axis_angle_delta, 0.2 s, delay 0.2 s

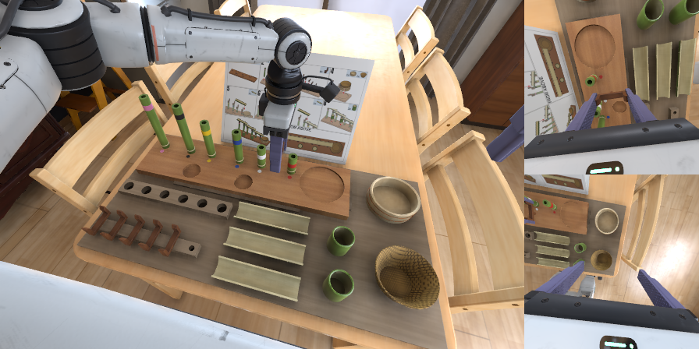R 409 -285 1074, 0 0 -100, 0 -100 0, 128. L 531 74 855, -2 0 -100, -100 1 2, 65. Base. Head 14 52. Camera 143 18 1279, 60 15 -79, 24 -97 0

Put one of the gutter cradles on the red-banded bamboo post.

right position: 0.0 0.0 0.0; rotation: 0.92 0.39 0.02 0.1
left position: 5.3 -3.4 -0.5; rotation: 0.22 -0.98 0.00 1.0; gripper: 5.5
base: 0.0 0.0 0.0
head: 0.1 -0.1
